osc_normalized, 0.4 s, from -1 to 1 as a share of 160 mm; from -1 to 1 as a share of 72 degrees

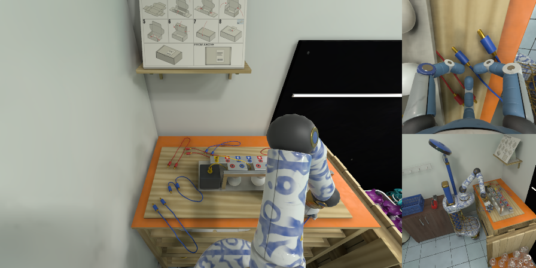R 370 -288 887, 30 -16 -94, -84 42 -34, 20, tips 0 -18 133, 16 9 133, -16 9 133. Base. Head 0 40. Camera 25 151 1605, 76 0 -64, 0 -100 0

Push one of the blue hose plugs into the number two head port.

[-0.005, 0.002, -0.048, -0.002, 0.000, 0.003, 0.72, 0.000, 0.000, 0.000, 0.000, 0.000, 0.000, 0.000, 0.000, 0.000, 0.000, 0.000, 0.000, 0.000, 0.000]
